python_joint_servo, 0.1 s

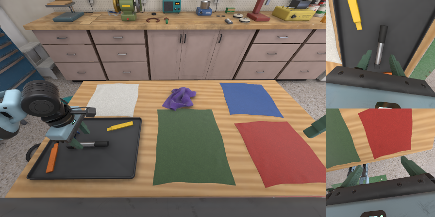R joints -3 93 48 128 107 -107 42, 323 -410 1098, 0 -1 -100, 0 -100 1, 110. L joints 101 67 -86 125 83 -87 -33, 396 300 930, 0 0 -100, -100 1 0, 51. Torso joints 446. Base. Head 0 49. Camera 169 0 1357, 66 0 -75, 0 -100 0
right.servo_j([-0.044, 1.626, 0.836, 2.228, 1.862, -1.861, 0.732])
right.gripper.move(0.110)
left.servo_j([1.768, 1.162, -1.503, 2.176, 1.454, -1.526, -0.572])
left.gripper.move(0.051)
torso.move(0.446)
base.move(0.000, 0.000, 0.000)
head.move(-0.001, 0.849)

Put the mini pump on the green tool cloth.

left.servo_j([1.759, 1.161, -1.506, 2.174, 1.445, -1.519, -0.563])
left.gripper.move(0.048)
